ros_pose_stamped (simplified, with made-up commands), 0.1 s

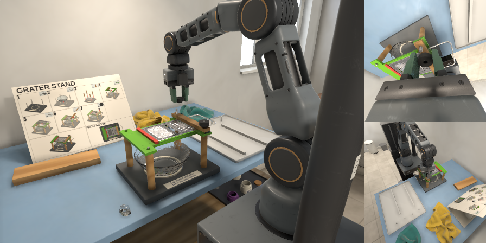R 511 3 1075, 0 -1 -100, -28 -96 1, 31. Base. Camera -163 477 1305, 76 -55 -36, -59 -81 -2
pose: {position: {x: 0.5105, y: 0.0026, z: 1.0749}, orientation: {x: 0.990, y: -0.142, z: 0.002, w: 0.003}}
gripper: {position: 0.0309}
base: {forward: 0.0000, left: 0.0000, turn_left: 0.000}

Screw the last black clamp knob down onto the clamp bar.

pose: {position: {x: 0.5117, y: 0.0147, z: 1.0744}, orientation: {x: 0.992, y: -0.124, z: 0.002, w: 0.003}}
gripper: {position: 0.0000}
